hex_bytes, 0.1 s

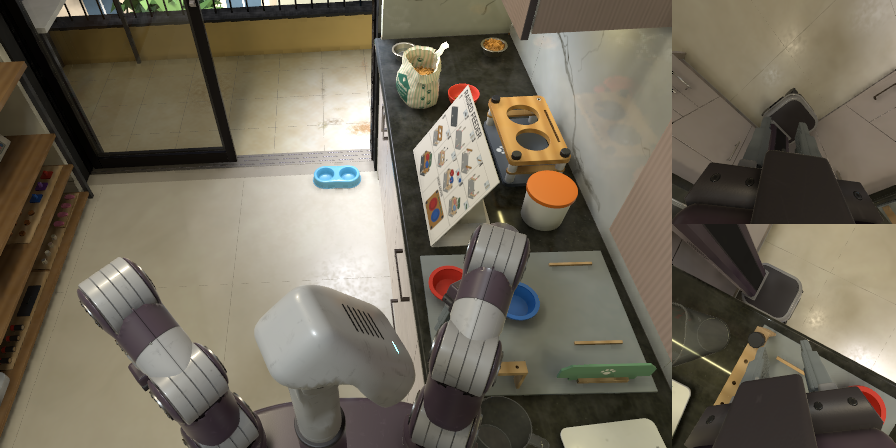R 219 1097 583, -33 91 -27, -64 0 77, 46. L -411 1115 483, 0 100 1, 75 0 66, 36. Base. Camera 1260, -3 77 64, 100 4 0

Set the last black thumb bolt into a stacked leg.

7F880180080080080081E8088078038008008009CC800800800
